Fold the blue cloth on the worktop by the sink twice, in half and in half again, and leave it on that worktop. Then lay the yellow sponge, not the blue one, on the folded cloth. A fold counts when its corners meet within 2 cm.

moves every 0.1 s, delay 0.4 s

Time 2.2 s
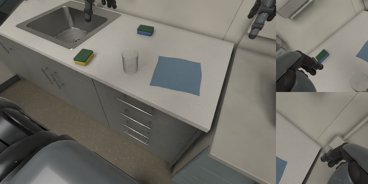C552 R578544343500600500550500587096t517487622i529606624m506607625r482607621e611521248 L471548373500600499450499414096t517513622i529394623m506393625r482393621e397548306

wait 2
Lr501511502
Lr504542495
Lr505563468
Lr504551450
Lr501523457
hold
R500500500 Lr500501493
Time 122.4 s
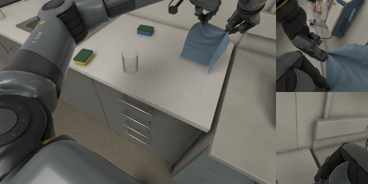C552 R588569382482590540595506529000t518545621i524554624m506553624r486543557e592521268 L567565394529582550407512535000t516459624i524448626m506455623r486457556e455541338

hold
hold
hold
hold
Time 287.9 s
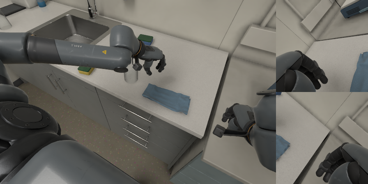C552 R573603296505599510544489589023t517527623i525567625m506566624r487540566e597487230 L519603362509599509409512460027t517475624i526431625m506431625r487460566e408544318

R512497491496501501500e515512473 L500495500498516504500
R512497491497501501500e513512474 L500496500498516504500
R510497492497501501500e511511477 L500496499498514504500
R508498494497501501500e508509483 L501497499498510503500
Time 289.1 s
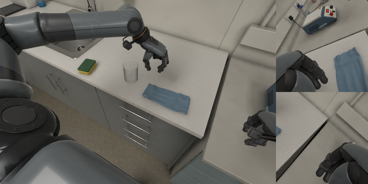C552 R583600288500600500547500588023t517527623i525567625m506566624r487540566e609496208 L518600361498600500400498506027t517475624i526431625m506431625r487460566e416543325

R473505531500492500500e500505540 L489500514499503496500
R467506537500490500500i500502500e491500550 L487500517499503496500
R465506539501489500500e485499551 L486500517499504496500
R464506539501489501500e483501548 L485499516499504496500
R465506538501489501500 L486499515499503496500
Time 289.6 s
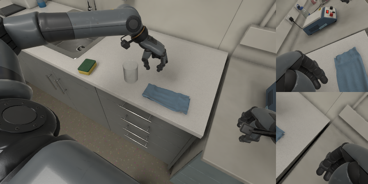C552 R578601294500600499543500590033t517522623i526572625m506572624r487540566e609498220 L516599364501600500400501508027t517475624i526431625m506431625r487460566e415544324

R467506538501489500500 L487499516499503496500
R468508539501488500500 L486500517499504496500
R469510540501488500500 L486499518499504495500e503503502
R471512541500488501500 L485500518499504495500e503502503
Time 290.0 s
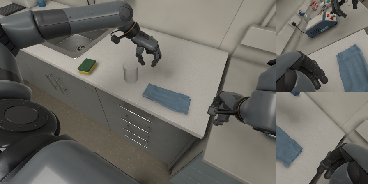C552 R562604311500600499527501596036t517520623i526573625m506573624r487540566e602498241 L510599371508600498401508513027t517475624i526431625m506431625r487460566e414544323

R472513541500488500500 L485500518500504495500
R473513540501488500500 L486499517499504496500
R475512538502489500500 L486499517499504496500
R479510533501490500500 L488500515499503496500
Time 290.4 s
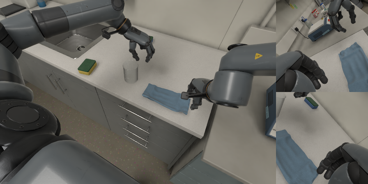C552 R548609328500600499510501600036t517520623i526573625m506573624r487540566e594505258 L504599378515599496403515519027t517475624i526431625m506431625r487460566e415546324

R484508526501492500500 L491500511500502497500
R492504515 L495499505500501499500
R499501504501499500500
hold
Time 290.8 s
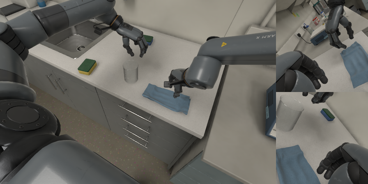C552 R535614345500600499493501600036t517520623i526573625m506573624r487540566e587516269 L498599386522597494406523524027t517475624i526431625m506431625r487460566e418550325

hold
hold
hold
R500500501 L500501501
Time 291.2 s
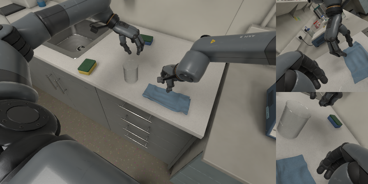C552 R532616350500600500487500599036t517520623i526573625m506573624r487540566e585519271 L496599388524597493406524526027t517475624i526431625m506431625r487460566e418550326

R501500501
hold
hold
hold
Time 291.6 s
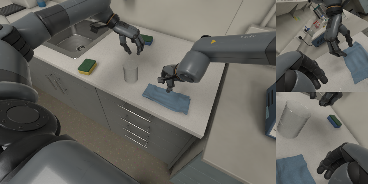C552 R532616351500600500487500599036t517520623i526573625m506573624r487540566e585519271 L496599388523597493406524525027t517475624i526431625m506431625r487460566e418550326

R493504505
R485508511
R479512516
R476515520
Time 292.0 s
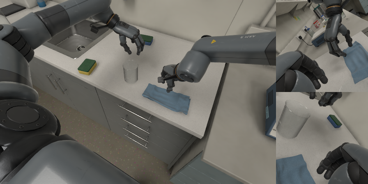C552 R532616351500600500487500599036t517520623i526573625m506573624r487540566e585519271 L496599388523597493406524525027t517475624i526431625m506431625r487460566e418550326

R478518518
R483519514
R489518509501499500500
R494515505
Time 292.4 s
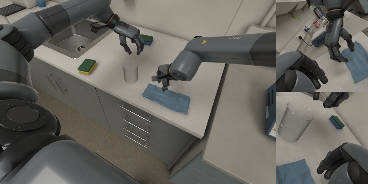C552 R525620356500600500487500599036t517520623i526573625m506573624r487540566e578527277 L497599388523597493406524525027t517475624i526431625m506431625r487460566e418550326

R498509502
hold
hold
hold
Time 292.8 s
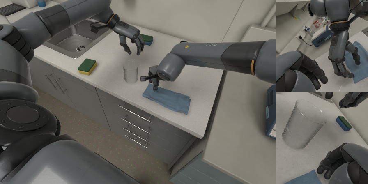C552 R518628362500600500486500599036t517520623i526573625m506573624r487540566e572535280 L497599388523597493406524525027t517475624i526431625m506431625r487460566e419550326

hold
hold
R500499500
hold
